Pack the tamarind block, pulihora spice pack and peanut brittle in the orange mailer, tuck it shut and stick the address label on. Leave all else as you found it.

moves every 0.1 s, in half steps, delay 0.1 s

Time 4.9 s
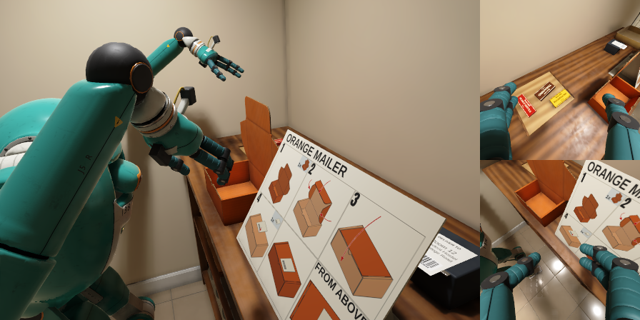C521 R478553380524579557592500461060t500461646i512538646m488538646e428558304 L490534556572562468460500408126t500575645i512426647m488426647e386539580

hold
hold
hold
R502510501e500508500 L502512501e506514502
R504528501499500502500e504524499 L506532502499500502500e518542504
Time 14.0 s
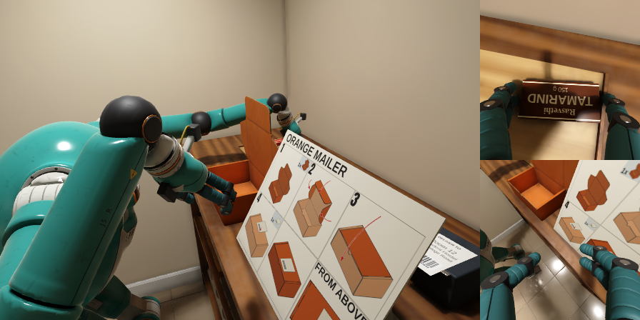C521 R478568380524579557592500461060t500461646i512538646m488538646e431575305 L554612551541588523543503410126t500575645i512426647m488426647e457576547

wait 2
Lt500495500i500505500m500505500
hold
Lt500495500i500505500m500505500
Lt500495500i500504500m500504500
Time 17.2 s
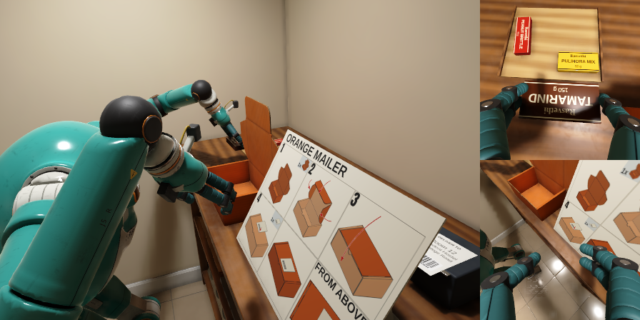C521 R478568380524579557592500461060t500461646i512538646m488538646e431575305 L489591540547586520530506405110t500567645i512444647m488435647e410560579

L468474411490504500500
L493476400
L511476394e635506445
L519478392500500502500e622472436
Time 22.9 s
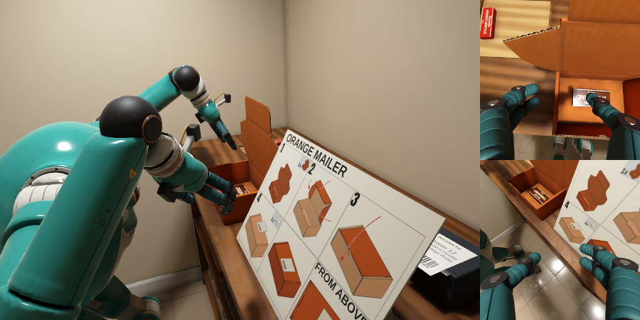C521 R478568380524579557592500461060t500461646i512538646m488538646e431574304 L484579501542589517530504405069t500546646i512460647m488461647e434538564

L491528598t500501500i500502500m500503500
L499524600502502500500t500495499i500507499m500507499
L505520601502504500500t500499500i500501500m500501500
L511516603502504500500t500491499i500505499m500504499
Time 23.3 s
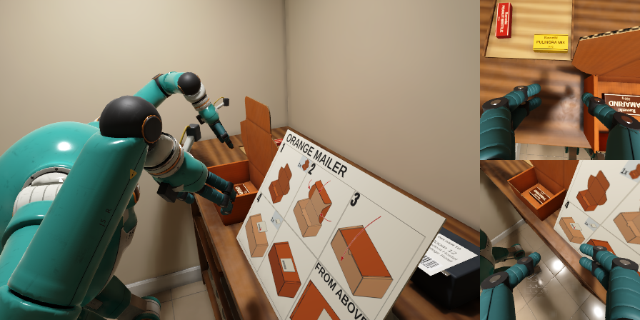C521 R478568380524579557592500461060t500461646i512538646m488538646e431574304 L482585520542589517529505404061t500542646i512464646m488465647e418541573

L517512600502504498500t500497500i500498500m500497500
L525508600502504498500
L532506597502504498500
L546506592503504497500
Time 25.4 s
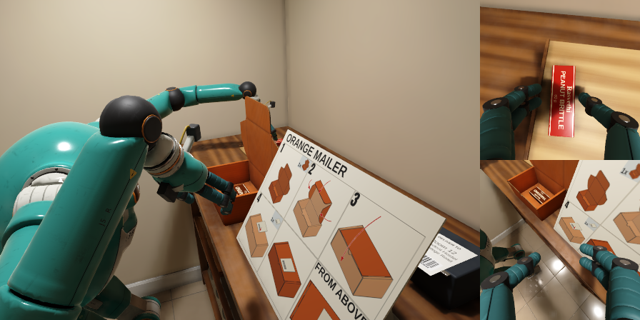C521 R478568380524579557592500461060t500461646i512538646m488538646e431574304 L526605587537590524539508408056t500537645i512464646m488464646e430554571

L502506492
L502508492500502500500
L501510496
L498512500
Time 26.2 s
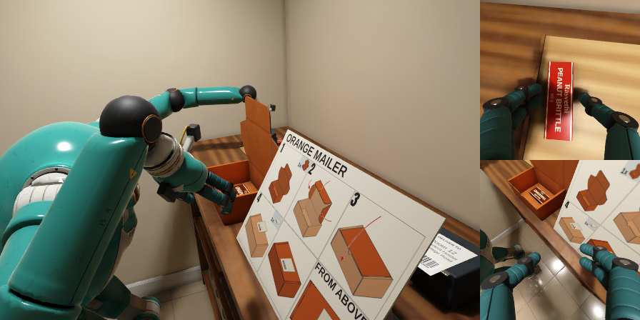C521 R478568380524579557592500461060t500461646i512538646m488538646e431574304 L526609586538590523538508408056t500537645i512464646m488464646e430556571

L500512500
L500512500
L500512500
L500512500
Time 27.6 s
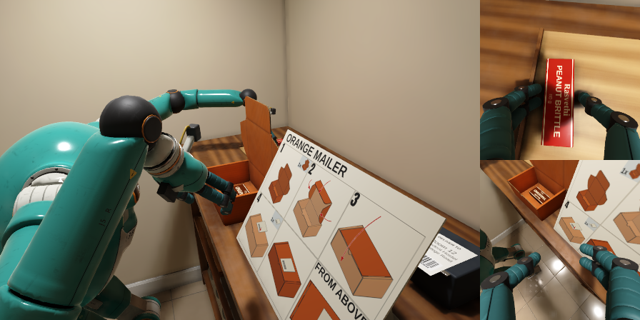C521 R478568380524579557592500461060t500461646i512538646m488538646e431574304 L526612586538590523538508408053t500535646i512466647m488465647e430557571

Lt500495500i500505500m500505500
Lt500495500i500506500m500505500
Lt500495500m500505500
Lt500499500i500501500m500505500
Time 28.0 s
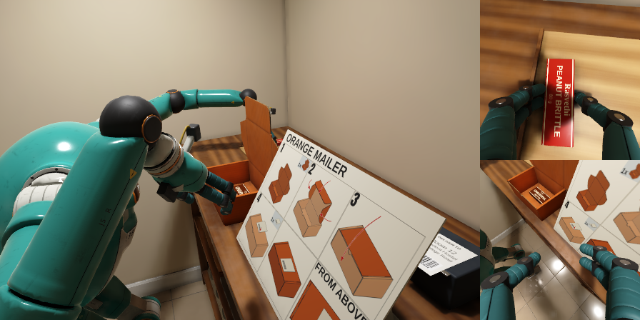C521 R478568380524579557592500461060t500461646i512538646m488538646e431574304 L526612586538590524538508408044t500530646i512470647m488468647e430557571

Lt500498500i500502500m500501500
Lt500492498i500507498m500505499
Lt500485496i500512497m500510498
Lt500482494i500515496m500513497
L500498500i500513497m500514497
L498492500m500515497
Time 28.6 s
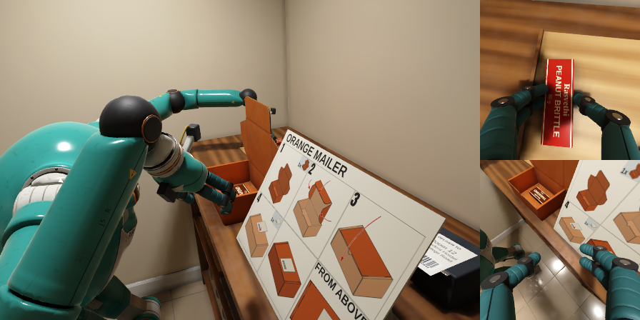C521 R478568380524579557592500461060t500461646i512538646m488538646e431574304 L526612586538590524538509408038t500527645i512474646m488469647e430557571

L495472495t500487496i500510498m500513497
L491450484t500490497i500508498m500512497
L481432465498502498500
L471424447498504500500
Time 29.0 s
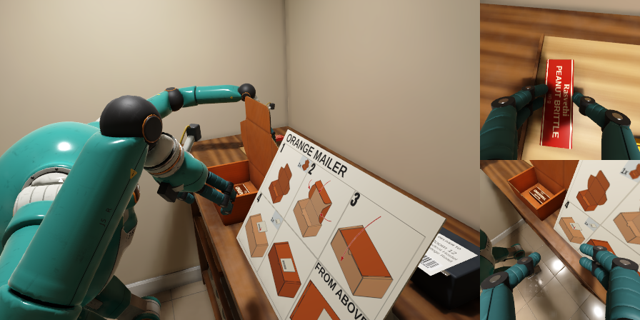C521 R478568380524579557592500461060t500461646i512538646m488538646e431574304 L525604583538590523538508408038t500527645i512474646m488469647e429555571

L463428437498504500500t500488497i500508498
L460434430496504499500t500486496i500510498m500513497
L456438427496504499500t500485495i500511497m500515496
L457442425t500484495
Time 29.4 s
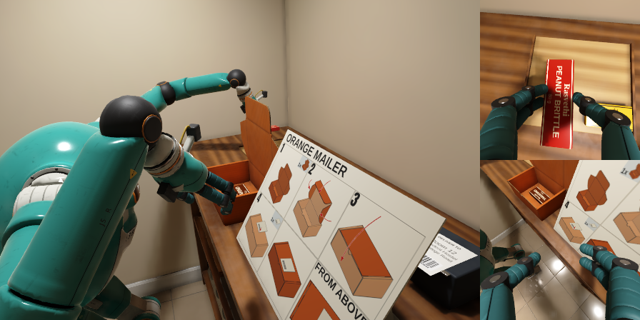C521 R478568380524579557592500461060t500461646i512538646m488538646e431574304 L515587567540589520535505406038t500527645i512474646m488469647e421547573

L455444423498504502500
L451446424
L447450425
L442454428502500502500
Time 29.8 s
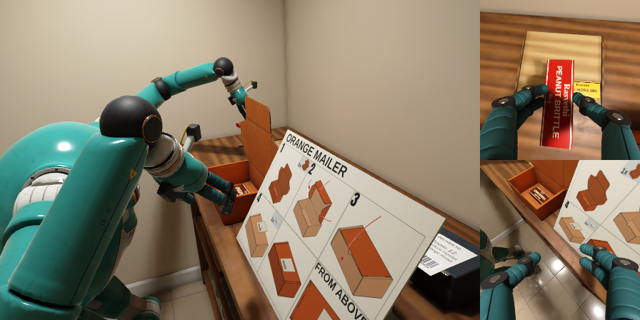C521 R478568380524579557592500461060t500461646i512538646m488538646e431574304 L506577552541589519533505406038t500527645i512474646m488470647e418544573

L433460430503498503500e495478495
L429468431503498505500e493474494
L425476431503498505500e499480494
L423482430503500505500
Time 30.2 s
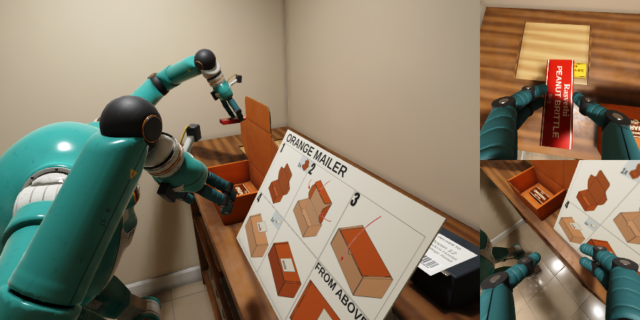C521 R478568380524579557592500461060t500461646i512538646m488538646e431574304 L492568537539590521534507406038t500527645i512474646m488470647e417539573

L423488430501502504500
L425492429499504504500
L428496425499504504500
L434498418499504504500
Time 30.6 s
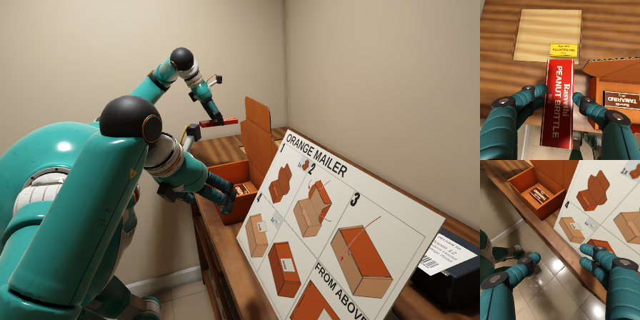C521 R478568380524579557592500461060t500461646i512538646m488538646e431574304 L473566519538590522532509406038t500527645i512474646m488470647e419535570

L452504410497504503500e553470464
L476512405498504502500
L505518403498504502500
L531524406e581474428
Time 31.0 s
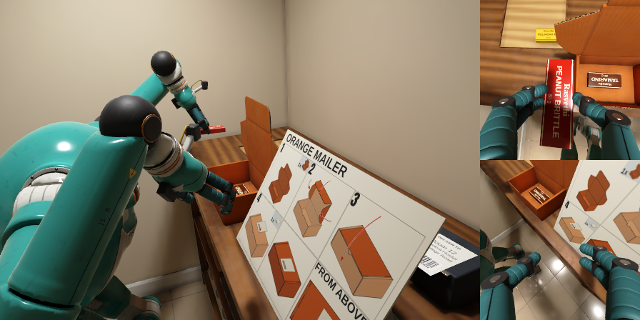C521 R478568380524579557592500461060t500461646i512538646m488538646e431574304 L467567501539590520529509405038t500527645i512474646m488470647e429530563

L549528414500502500500e571478427
L560532421e569494429
L563542428e567516435
L561554435498500498500e561528444
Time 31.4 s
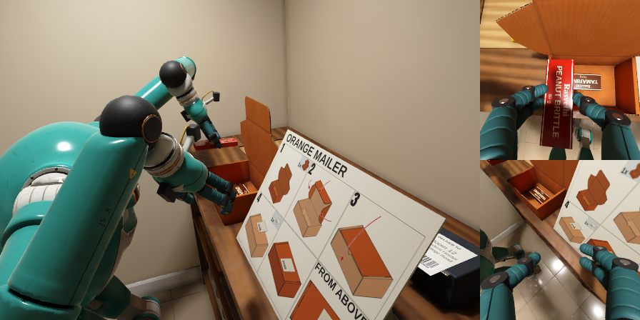C521 R478568380524579557592500460060t500461646i512538646m488538646e431574304 L478574483539590520528509405038t500527645i512474646m488470647e447527547

L553570446e551534452
L542582456
L529592469
L519592480
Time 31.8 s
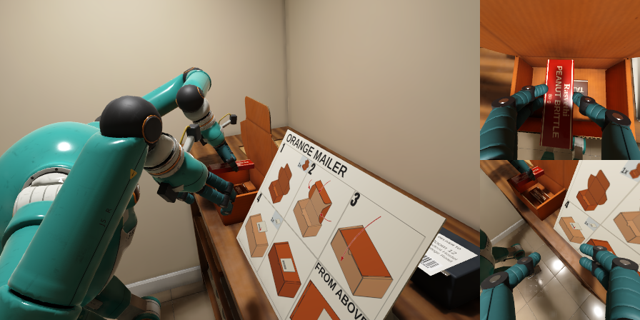C521 R478568380524579557592500460060t500461646i512538646m488538646e431574304 L489590472539590520529509405038t500527645i512474646m488470647e459534535

L510576490
L503552497
L500526500498502500500
hold
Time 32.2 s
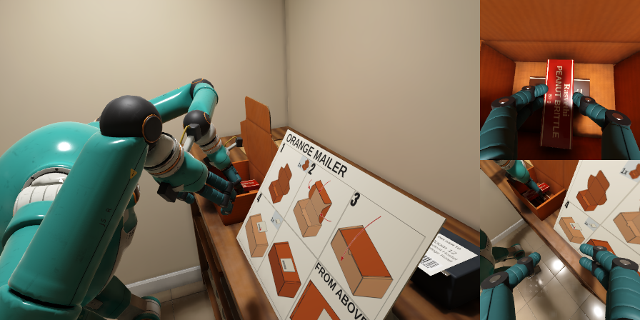C521 R478568380524579557592500461060t500461646i512538646m488538646e431574304 L491605470540590520528509405038t500527645i512474646m488470647e463544532

hold
hold
L500502500
L500506500t500485496m500516496
L500510500
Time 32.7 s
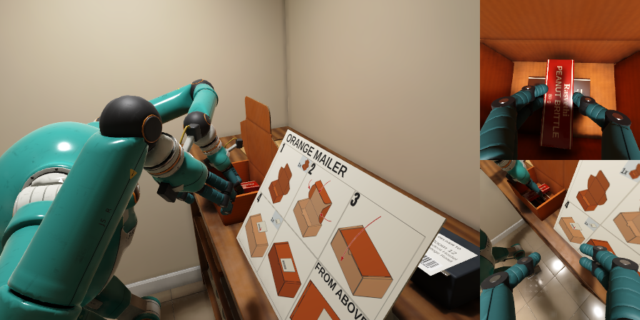C521 R478568380524579557592500461060t500461646i512538646m488538646e431574304 L491606470540590519528508404038t500527645i512474646m488470647e463545533

L500512500
L500512500
L498510500
L498510500
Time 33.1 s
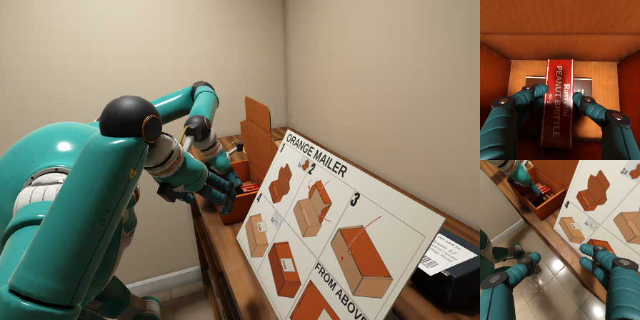C521 R478568380524579557592500461060t500461646i512538646m488538646e431574304 L491608470540590519528508404038t500527645i512474646m488470647e464546533

L500498500
hold
hold
hold
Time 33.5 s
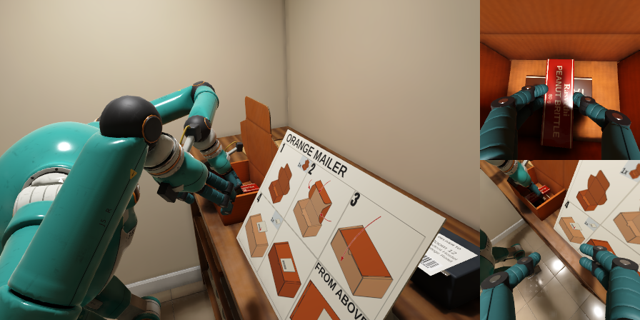C521 R478568380524579557592500461060t500461646i512538646m488538646e431574304 L491608470540590519528508404038t500527645i512474646m488470647e464546533

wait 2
Lt500490498i500507499m500510498
L500498500t500498500i500502500m500503500
L500496500t500501500i500499500m500499500
L500492500t500502500i500497500m500498500
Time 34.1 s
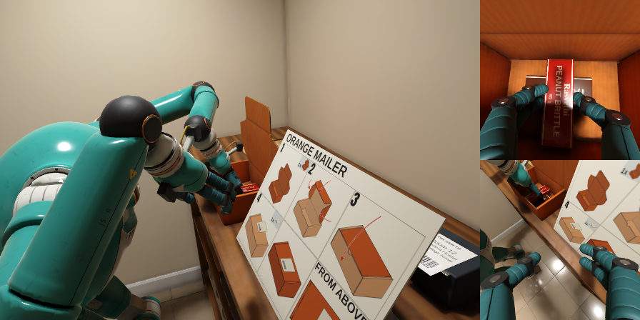C521 R478568380524579557592500461060t500461646i512538646m488538646e431574304 L491608470540590519528508404040t500529646i512474646m488469647e464546533

L499474504t500503500i500496500m500497500
L496450509500504500500t500506500i500493500m500495500
L488430526500514500500t500511500i500488500m500491500
L482424547500524500500m500493499
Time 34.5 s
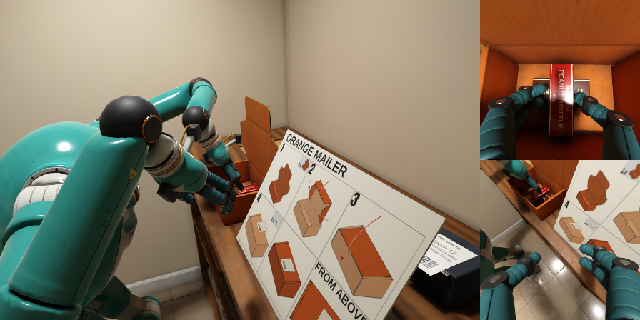C521 R478568380524579557592500461060t500461646i512538646m488538646e431574304 L489598473541590517523508403052t500534646i512467646m488464647e460541537

L476436562500532502500
L473454570500536502500t500503500m500499500
L477470577498536502500e406496594
L482480584498536502500
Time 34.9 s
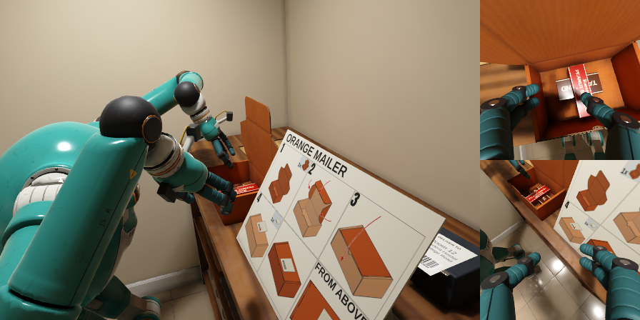C521 R478568380524579557592500461060t500461646i512538646m488538646e431574304 L485587485543590507501507400063t500541646i512461646m488460647e448538552

L486490591498538500500
L491498598498538500500
L500506602498536500500
L513510601498536500500
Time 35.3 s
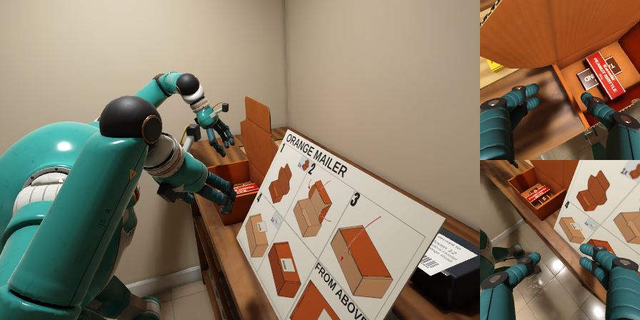C521 R478568380524579557592500461060t500461646i512538646m488538646e431574304 L482586506542590493473505404064t500541646i512460646m488460647e422541571

L529514592498536500500
L543516583498538502500
L563520569495538503500
L576520555495536503500
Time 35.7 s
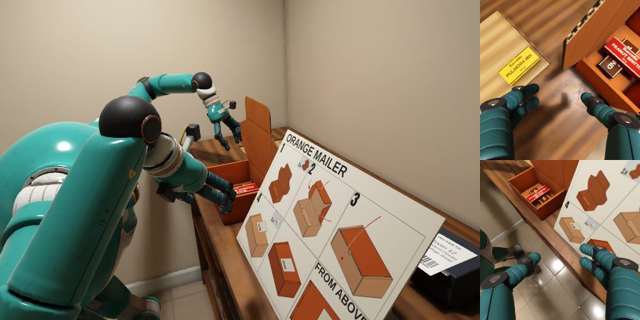C521 R478568380525579557592500461060t500461646i512538646m488538646e431574304 L491590527536590478445502417064t500541646i512460646m488460647e406544577

L576518545496536501500e555514491
L570516536497538497500
L562510528499538494500
L552510524499536494500
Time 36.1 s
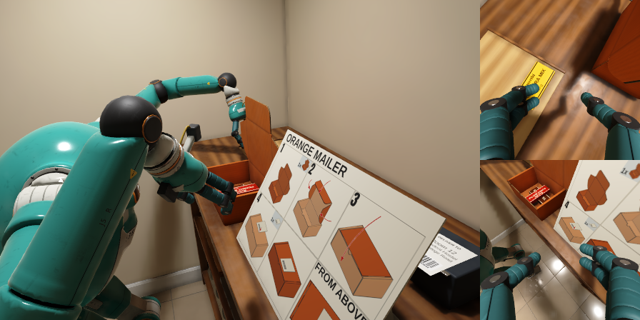C521 R478568380524579557592500460060t500461646i512538646m488538646e431574304 L506593535528589466423500436064t500541646i512460646m488460647e418548575

L545508520500536492500
L539510517502536492500
L536524514504536491500
L534542513502534490500
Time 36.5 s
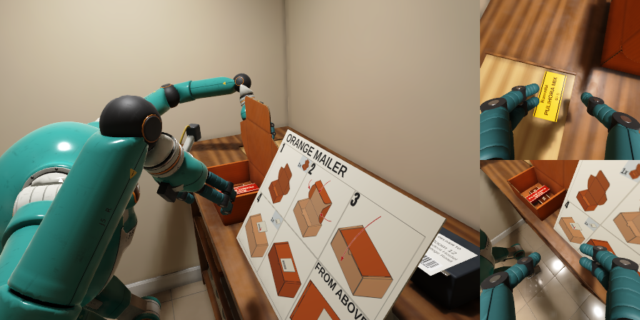C521 R478568380525579557592500460060t500461646i512538646m488538646e431574304 L515596538523588459409504459064t500541646i512460646m488460647e428552571

L525548509501522494500
L511544504500510498500
L504526501
L500508500
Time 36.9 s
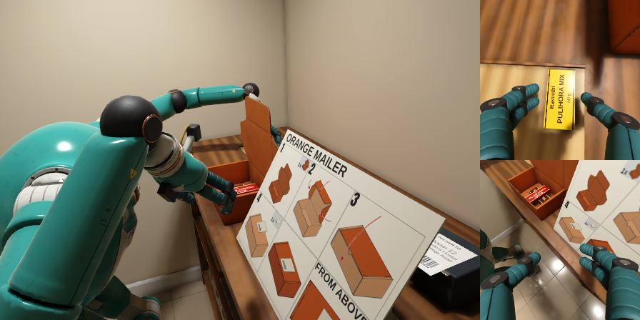C521 R478568380524579557592500461060t500461646i512538646m488538646e431574304 L518605540520588457405506470064t500541646i512460646m488460647e432557570

hold
hold
L500500500t500503500i500497501m500497500
L500504498
L501506494i500497500
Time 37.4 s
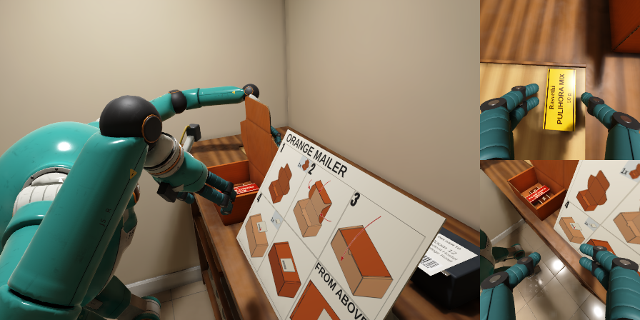C521 R478568380524579557592500461060t500461646i512538646m488538646e431574304 L518605540520588457405507469067t500543646i512458647m488458647e432557570

L501508494
L503510497
L500512500
L500512500
